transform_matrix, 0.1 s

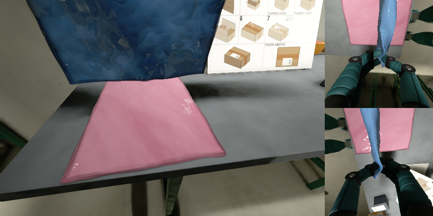R 397 -90 221, 3 0 -100, 100 0 3, 0, tips 0 -7 145, 12 4 146, -12 5 146. L 399 86 221, 2 0 -100, -100 0 -2, 0, tips 0 12 145, 12 -2 146, -12 -1 146. Base. Head -7 40. Camera 187 -10 174, 76 -9 -65, -12 -99 0
right matrix: 0.002 1.000 0.028 0.397 1.000 -0.002 -0.002 -0.090 -0.002 0.028 -1.000 0.221; gripper: 0.000; thumb: 0.000 -0.007 0.145; index: 0.012 0.004 0.146; middle: -0.012 0.005 0.146
left matrix: 0.004 -1.000 0.016 0.399 -1.000 -0.004 0.001 0.086 -0.001 -0.016 -1.000 0.221; gripper: 0.000; thumb: 0.000 0.012 0.145; index: 0.012 -0.002 0.146; middle: -0.012 -0.001 0.146
base: 0.000 0.000 0.000
head: -0.124 0.705

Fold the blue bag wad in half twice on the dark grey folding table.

right matrix: 0.002 1.000 0.029 0.397 1.000 -0.002 -0.002 -0.090 -0.002 0.029 -1.000 0.242; thumb: 0.000 0.018 0.130; index: 0.012 -0.015 0.136; middle: -0.012 -0.015 0.136
left matrix: 0.004 -1.000 0.019 0.399 -1.000 -0.004 0.008 0.088 -0.008 -0.019 -1.000 0.242; thumb: 0.000 -0.012 0.132; index: 0.012 0.016 0.136; middle: -0.012 0.019 0.135
head: -0.122 0.703
